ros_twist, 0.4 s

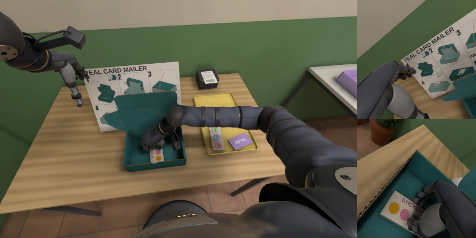R 417 15 808, 0 0 -100, 8 100 0, 32, tips 16 26 123, 21 72 125, 4 74 125, -13 78 122, -28 73 110. L 506 175 1125, 0 0 -100, -100 0 0, 96, tips 15 12 123, 21 -106 124, 4 -106 125, -13 -107 122, -28 -104 102. Base. Head -15 54. Camera 121 -18 1412, 57 -15 -80, -25 -97 0

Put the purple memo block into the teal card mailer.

right_twist: {linear: {x: -0.006, y: -0.003, z: 0.118}, angular: {x: 0.00, y: 0.00, z: -0.03}}
right_gripper: {position: 0.067}
right_thumb: {thumb_x: 0.000, thumb_y: -0.025, thumb_z: 0.001}
right_index: {index_x: 0.000, index_y: 0.024, index_z: -0.001}
right_middle: {middle_x: 0.000, middle_y: 0.022, middle_z: -0.001}
right_ring: {ring_x: 0.000, ring_y: 0.016, ring_z: 0.000}
right_little: {little_x: 0.000, little_y: 0.028, little_z: -0.002}
left_twist: {linear: {x: 0.000, y: 0.000, z: 0.000}, angular: {x: 0.00, y: 0.00, z: 0.00}}
left_gripper: {position: 0.096}
left_thumb: {thumb_x: 0.000, thumb_y: 0.000, thumb_z: 0.000}
left_index: {index_x: 0.000, index_y: 0.000, index_z: 0.000}
left_middle: {middle_x: 0.000, middle_y: 0.000, middle_z: 0.000}
left_ring: {ring_x: 0.000, ring_y: 0.000, ring_z: 0.000}
left_little: {little_x: 0.000, little_y: 0.000, little_z: 0.000}
cmd_vel: {linear: {x: 0.000, y: 0.000}, angular: {z: 0.000}}
head: {pan: 0.00, tilt: 0.00}
